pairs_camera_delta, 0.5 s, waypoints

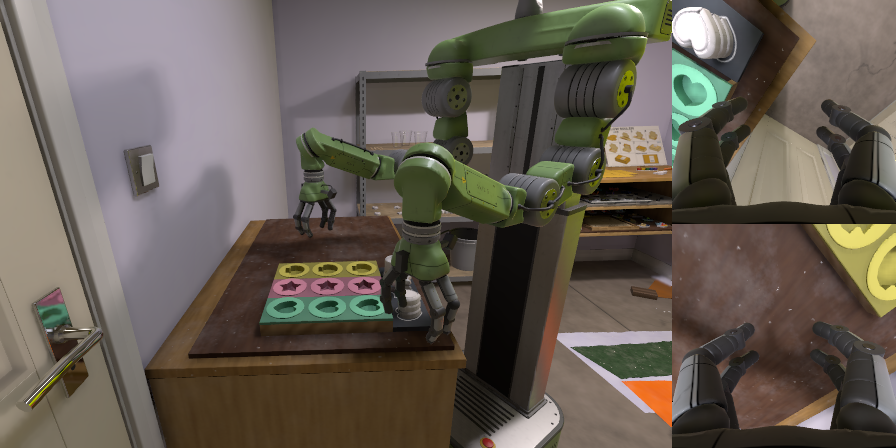R -60 14 1039, 3 94 33, -71 25 -66, 64, tips 19 -40 146, 18 40 146, -18 40 147, -18 -40 146. L 141 162 595, 3 94 33, 57 26 -78, 83, tips 18 49 147, 18 -49 147, -18 -50 147, -18 50 147. Base. Camera 456, -3 -95 -33

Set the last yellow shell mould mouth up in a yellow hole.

R: position x=+0 y=+0 z=+0 grip=+1 thumb thumb_x=+0 thumb_y=+0 thumb_z=+0 index index_x=+0 index_y=+1 index_z=+0 middle middle_x=+0 middle_y=+0 middle_z=+0 ring ring_x=+0 ring_y=+0 ring_z=+0 | L: position x=+1 y=+0 z=-2 rotation rx=-0.3 ry=-0.3 rz=-0.4 grip=+1 thumb thumb_x=+0 thumb_y=+0 thumb_z=+0 index index_x=+0 index_y=+0 index_z=+0 middle middle_x=+0 middle_y=+0 middle_z=+0 ring ring_x=+0 ring_y=+0 ring_z=+0 | base forward=+0 left=+0 turn_left=+0.0
